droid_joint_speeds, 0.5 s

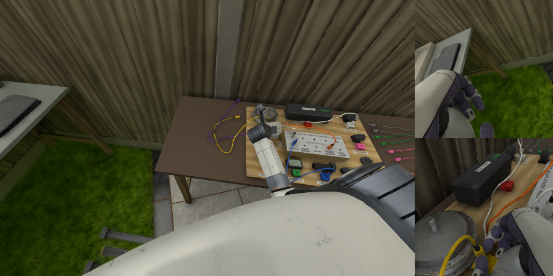R joints -3 11 13 99 -36 -69 118, 487 -506 843, 64 -24 -73, -32 -95 4, 0, tips 20 36 106, 18 58 109, 6 44 66, -10 42 58, -22 41 52. L joints -19 63 51 125 73 -92 12, 390 470 1136, 0 0 -100, -100 1 0, 10, tips 17 -29 107, 18 -65 108, 6 -43 74, -10 -40 66, -21 -40 59. Torso joints 774. Base. Head -22 55. Camera 116 -26 1475, 53 -22 -82, -38 -93 0

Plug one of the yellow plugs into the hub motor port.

[0.02, 0.01, 0.00, -0.01, 0.00, 0.00, -0.01, 0.91, -0.002, -0.029, 0.013, -0.004, 0.030, 0.013, 0.000, 0.001, 0.005, 0.000, -0.001, 0.009, -0.001, 0.002, 0.009, 0.00, -0.01, 0.01, 0.00, 0.00, 0.00, -0.01, 0.90, 0.000, 0.000, 0.000, 0.000, 0.000, 0.000, 0.000, 0.000, 0.000, 0.000, 0.000, 0.000, 0.000, 0.000, 0.000, 0.001, 0.000, 0.000, 0.000, 0.00, 0.00]
